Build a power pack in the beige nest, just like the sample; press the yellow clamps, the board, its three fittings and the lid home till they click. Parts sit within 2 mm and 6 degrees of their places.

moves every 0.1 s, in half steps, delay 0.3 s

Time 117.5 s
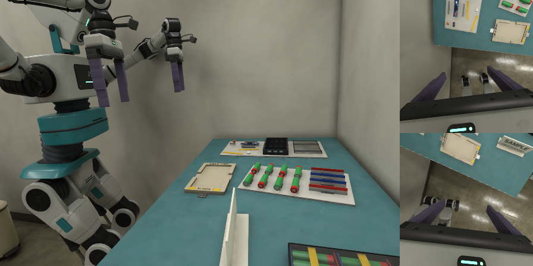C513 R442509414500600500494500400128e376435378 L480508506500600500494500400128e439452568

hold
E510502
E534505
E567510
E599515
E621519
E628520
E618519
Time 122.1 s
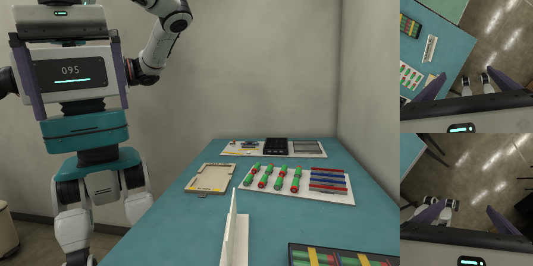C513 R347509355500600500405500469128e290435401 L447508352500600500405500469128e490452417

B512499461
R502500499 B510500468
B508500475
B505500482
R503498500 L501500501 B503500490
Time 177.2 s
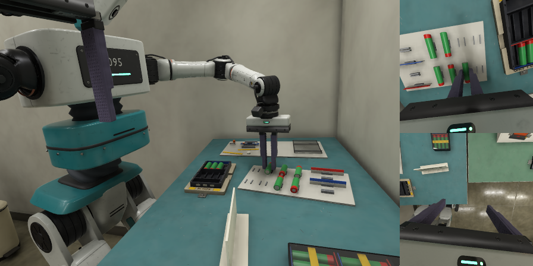C513 R462509315500600500454500411128e387435308 L554574427500600500412500547017e528488496

L454480513500598500500
L450486516500606500500e492490527
L449490518500608502500e491490525
L448494515502608502500e489492522
L448498515502608500500e492498519
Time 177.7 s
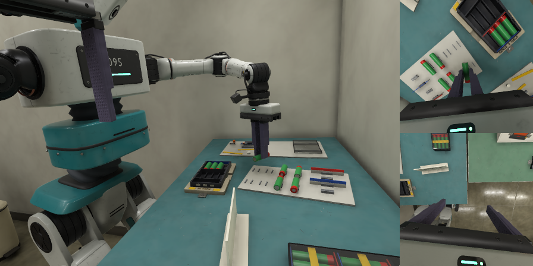C513 R462509315500600500454500411128e387435308 L546565430501600500453501588017e526485501

L447500517500610500500e489498522
L447502517500610502500e489498520
L448506515500608502500e492502519
L450510516502608500500e492506517
L456516513500608500500e492504510
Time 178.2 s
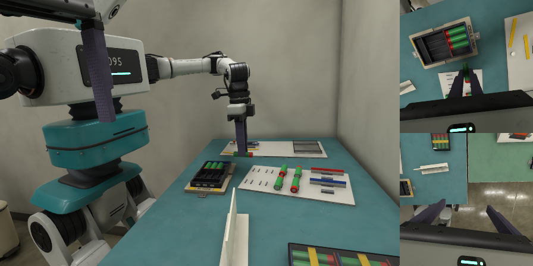C513 R462509315500600500454500411128e387435308 L532563434501600500552500585017e524483508

L465520511500604502500e496504507
L478516506502584502500e500502502
L489514504502562500500e502502498
L496508501500536500500
L498504500500514500500
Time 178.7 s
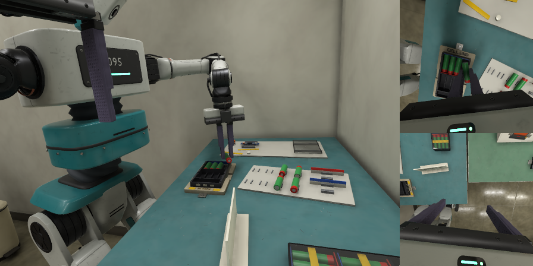C513 R462509315500600500454500411128e387435308 L520567438500600500600500500017e522484512

L500502500500504500500
hold
hold
hold
L500508500498500500500
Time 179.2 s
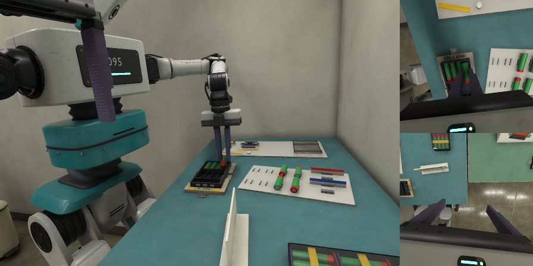C513 R462509315500600500454500411128e387435308 L518569438500600500595500469017e522485511

L502514502
L502516502
L500512500
L500508500
L500506500500500502510
L500504500500500502505
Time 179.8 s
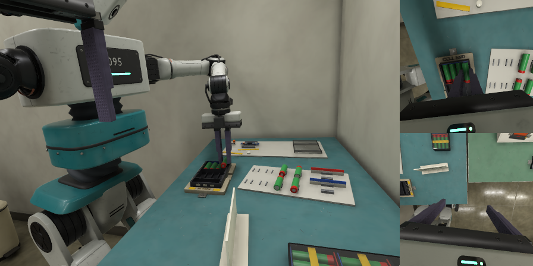C513 R462509315500600500454500411128e387435308 L518571438500600499595499469017e522486512

hold
hold
hold
hold
hold
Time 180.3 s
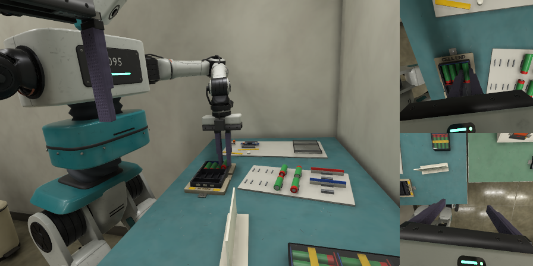C513 R462509315500600500454500411128e387435308 L518573438499600499595500469018e522486512

hold
L500486500
L505472497500504500500
L529462482500520498500
L557460465502538498500
L583466446504556499500
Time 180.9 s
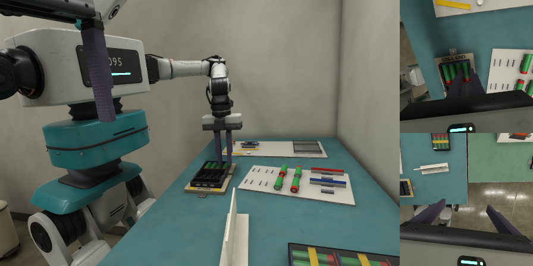C513 R462509315500600500454500411128e387435308 L518572438499600499595500469022e521486512

L600478436505568497494e531480423
L607488431503572497500
L609494429501574494500
L609500429501576494500
L609506429501574494500
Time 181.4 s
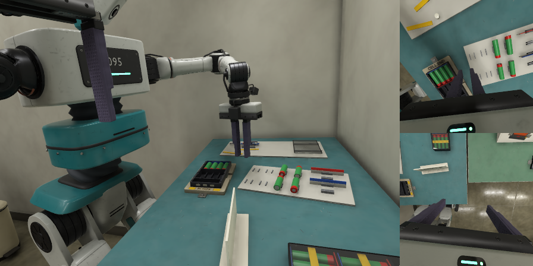C513 R462509315500600500454500411128e387435308 L536563428501600502575500434022e527481500

L609512429500574492500
L607514429500574492500
L595520437500574492500
L579524447498572491500
L555526465498560491500
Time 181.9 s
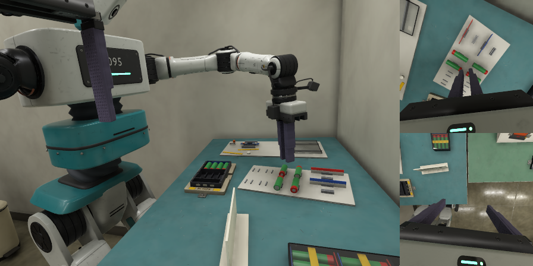C513 R462509315500600500454500411128e387435308 L565563408505600501515500401016e531483476

L533524480497544493500
L518518492499524496500
L509512496498510498500
hold
L500502500500500498500
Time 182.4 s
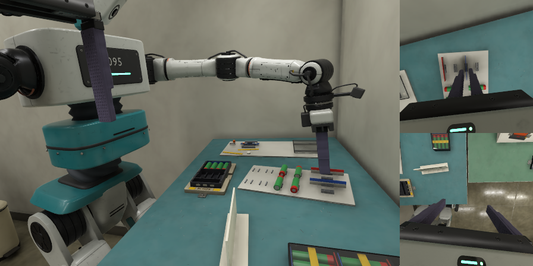C513 R462509315500600500454500411128e387435308 L583569396508600496457500410016e529490456

L500502500
hold
hold
hold
L500508500
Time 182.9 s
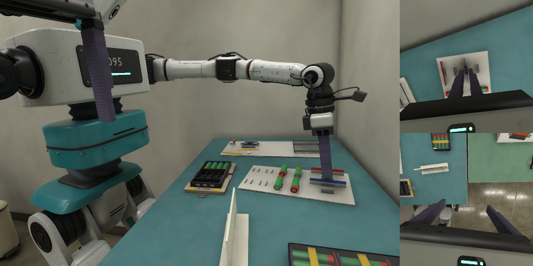C513 R462509315500600500454500411128e387435308 L584570396509599495453500412016e529491455

L502518500
L502520500
L500518500
L500512500
L500506500500502500484
hold
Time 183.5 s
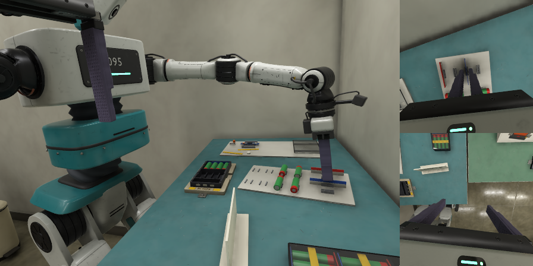C513 R462509315500600500454500411128e387435308 L584573396509599495453500412016e529493454

L500500500500500500500
hold
hold
hold
L500496500
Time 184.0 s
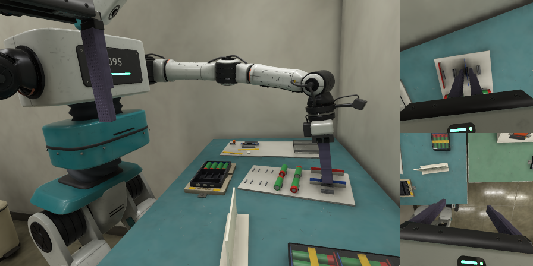C513 R462509315500600500454500411128e387435308 L584575396509599495453500412011e528494454

L500474500
L496452501
L473446513500498502500
L445454527502496502500
L420466540502496502500
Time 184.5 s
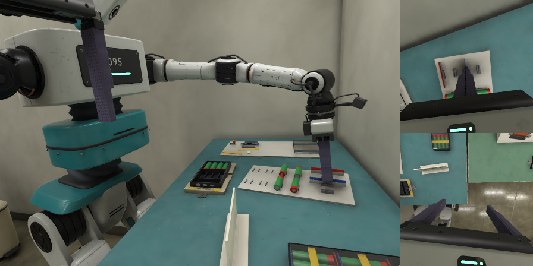C513 R462509315500600500454500411128e387435308 L584573396509599495453500412001e529492455

Re502500500 L402478546502494502500e507468592
L393486551501494504500
L391490552501494506500
L391496552503494507500
L389498552503494505500
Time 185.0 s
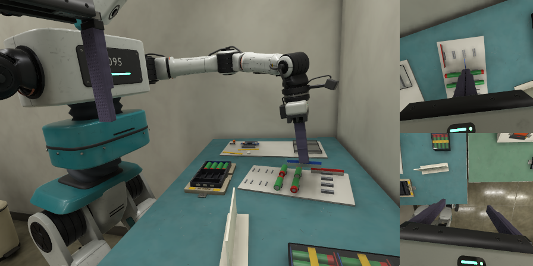C513 R462509315500600500454500411128e387435308 L568562403510599496456500410001e531483474

L389502552503494505500
L389504552503492505500e488492546
L389508552503492505500
L391514550501494506500
L404518545501494506500
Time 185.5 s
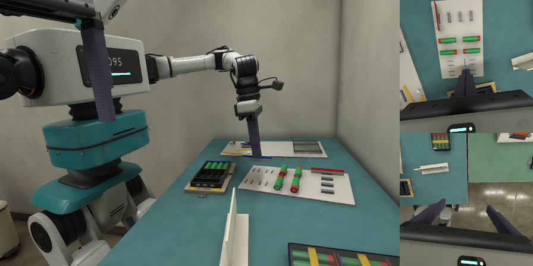C513 R462509315500600500454500411128e387435308 L538560417508600497461500408001e529481493

L420522538503494505500
L443524527503496505500
L466522515501496504500
L484514507
L493508503
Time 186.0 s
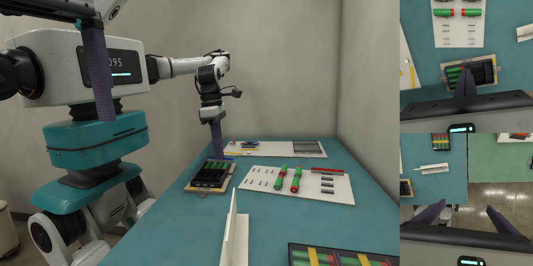C513 R462509315500600500454500411128e387435308 L512564429505600498466500406001e526482502

L498506502
hold
hold
hold
hold
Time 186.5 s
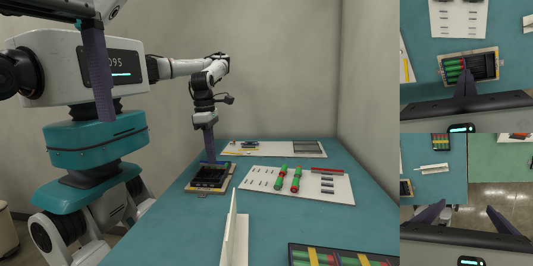C513 R462509315500600500454500411128e387435308 L507567431503600499468500405001e526484503

L500508498500498500500
L500514498
L498514498
L500508498
L502502500
L502500502
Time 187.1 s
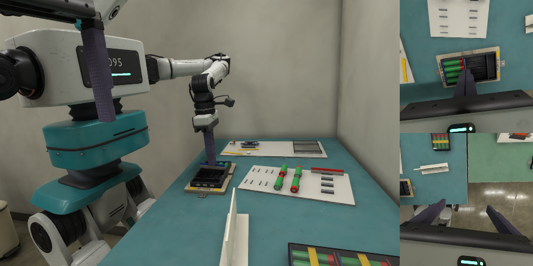C513 R462509315500600500454500411128e387435308 L507569431503600499469500405001e526485502

L503500503
L506500499
L504504499500500498500
L500506500499500496500
L500504500499500494500
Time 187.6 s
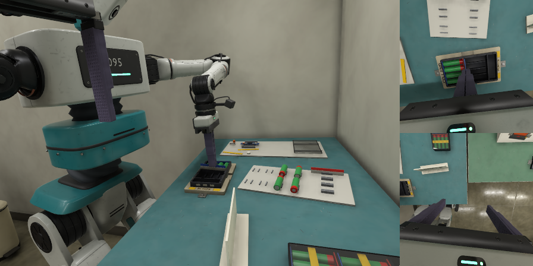C513 R462509315500600500454500411128e387435308 L507570431503600499469500405001e526486503

L500502500499500494500
L498500500497500493500
L498502500497500493500
L500506500
L498510500
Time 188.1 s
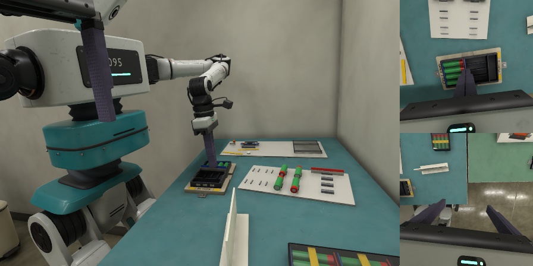C513 R462509315500600500454500411128e387435308 L508571431508600498469500405001e526486502

L500508500
L500504500
hold
hold
L500500500500500500513
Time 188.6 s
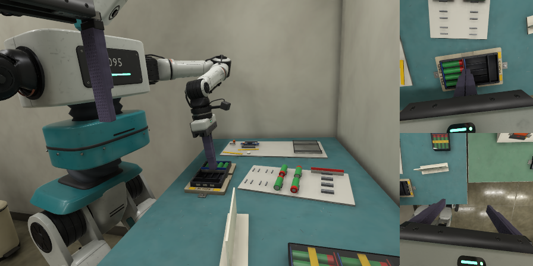C513 R462509315500600500454500411128e387435308 L507572431510599497469500405001e526487502

hold
hold
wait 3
L500498500
L500486500e500486498
L504472499
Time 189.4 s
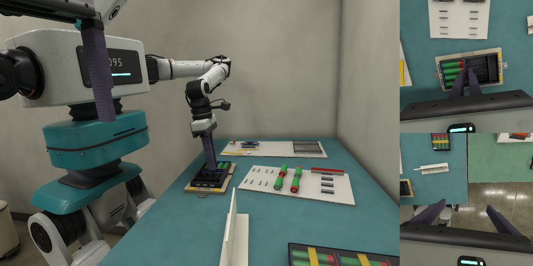C513 R462509315500600500454500411128e387435308 L507573431510599497469500405014e526488502

L528464494500502502500
L555462489
L583470485502504502500
L602480483502506502503
L609488480501506504500
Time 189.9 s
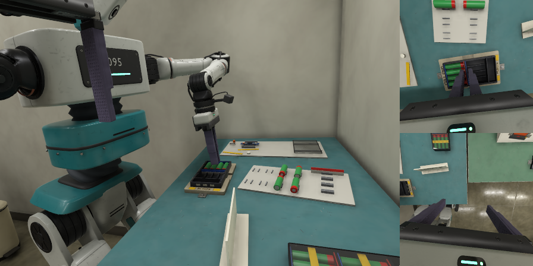C513 R462509315500600500454500411128e387435308 L512566430509600497468500405014e526484503

L609492480501506504500
L611496481502508502500e511492470
L611500481502508500500
L611504479500506500500
L611508481500506502500
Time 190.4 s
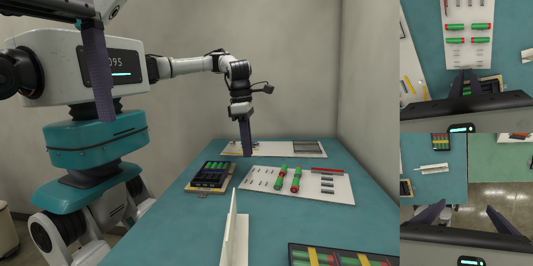C513 R462509315500600500454500411128e387435308 L540562426505600498463500407017e526482502

L611512481502506500500
L606516482502506500500
L594520483502506500500
L577524486502506500500
L553524491502506500500
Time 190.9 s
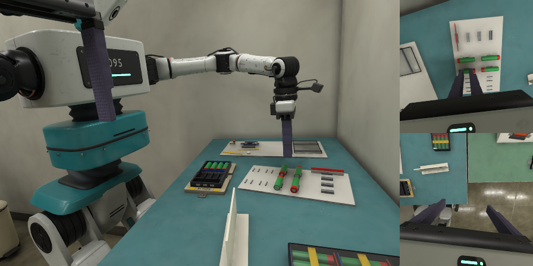C513 R462509315500600500454500411128e387435308 L570564420502600499457500410017e530483487

L532522495
L515518499
L506510499
hold
L500502500
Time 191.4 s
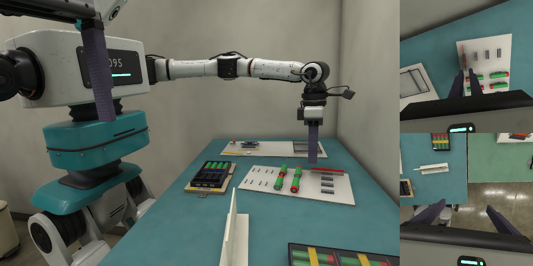C513 R462509315500600500454500411128e387435308 L585570418499600500453500411017e531489469

L500502500
hold
hold
hold
L500510500500502500500
L500518500
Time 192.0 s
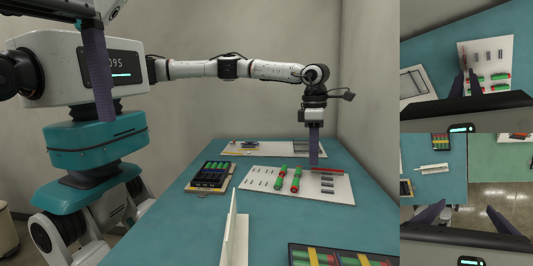C513 R462509315500600500454500411128e387435308 L586570418500600500453500411017e531490468

L500520500
L500516500
L500510500
L500506500500500500483
hold
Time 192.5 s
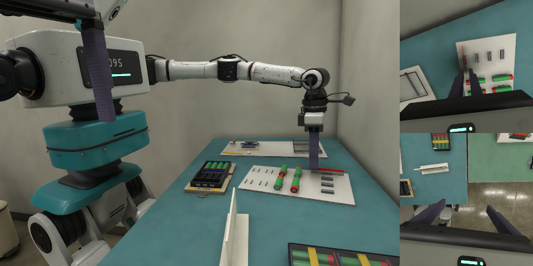C513 R462509315500600500454500411128e387435308 L585574418500600500453500412017e531491467

hold
hold
hold
hold
L500496500
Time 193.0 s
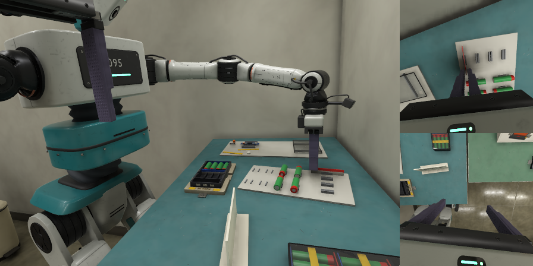C513 R462509315500600500454500411128e387435308 L585575418500600500453500412002e531492467

L500474500
L496452501
L465446501500498500500
L431454499500496502500
Re500500498 L402466501502496502500e497464569
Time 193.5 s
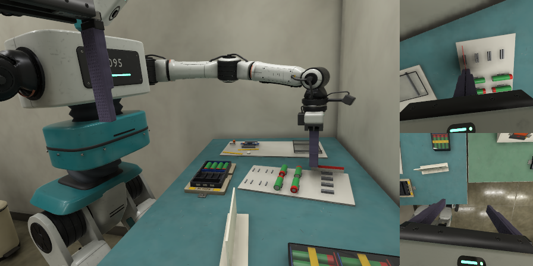C513 R462509315500600500454500411128e387435308 L585571418500600500453500412001e531491468

L381476503502494502500
L369484502501494504500
L369490502501494506500
L369494502503494507500
L367496502503494505500
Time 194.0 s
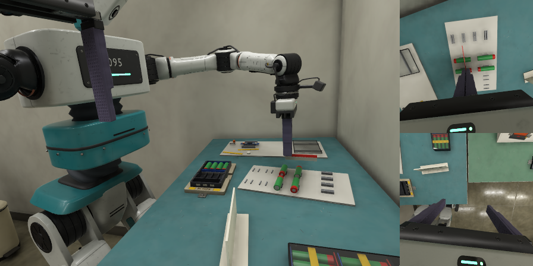C513 R462509315500600500454500411128e387435308 L562561418500600500456500410001e531482483

L367500500501494504500e498494510
L369504500501492506500e500492500
L369508502501492506500
L371512501503494505500
L385516500501494504500
